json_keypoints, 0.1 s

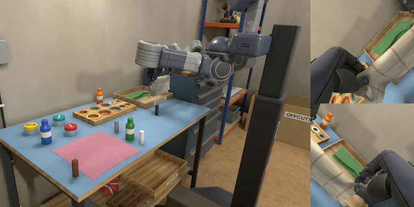R 498 -80 220, 24 0 -97, 94 25 23, 3, tips 15 34 123, 21 47 124, 4 55 124, -12 47 122, -28 49 109. L 489 100 206, 24 0 -97, -94 24 -23, 0, tips 15 -43 125, 20 -56 125, 3 -51 126, -12 -47 122, -27 -49 110. Base. Camera -238 1110 501, 54 -78 -33, -81 -59 7
{"right": {"points": [469.7, -79.7, 336.2, 487.6, -82.9, 217.0, 508.8, -77.4, 222.2], "thumb": [15.4, 33.9, 122.9], "index": [20.6, 47.3, 124.4], "middle": [3.9, 55.4, 123.8], "ring": [-12.4, 47.1, 121.8], "little": [-27.9, 49.3, 109.3]}, "left": {"points": [460.6, 99.5, 323.1, 479.4, 102.3, 204.2, 498.3, 97.4, 208.7], "thumb": [14.9, -42.6, 124.8], "index": [20.4, -55.9, 125.1], "middle": [2.9, -51.3, 126.4], "ring": [-12.3, -47.1, 121.5], "little": [-27.2, -49.3, 109.6]}, "base": [0.0, 0.0, 0.000]}

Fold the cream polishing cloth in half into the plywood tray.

{"right": {"points": [487.7, -102.0, 335.1, 508.7, -104.7, 216.5, 527.4, -99.8, 221.4], "thumb": [16.4, 43.4, 120.0], "index": [19.8, 39.4, 120.9], "middle": [3.9, 55.5, 124.3], "ring": [-12.3, 47.6, 121.6], "little": [-27.8, 49.9, 109.3]}, "left": {"points": [476.6, 77.9, 321.8, 498.5, 79.9, 203.4, 517.2, 75.1, 208.4], "thumb": [17.0, -57.9, 119.0], "index": [20.4, -48.4, 122.6], "middle": [3.8, -45.5, 123.7], "ring": [-12.3, -47.8, 121.5], "little": [-27.1, -49.3, 109.5]}, "base": [0.0, -0.1, 0.000]}
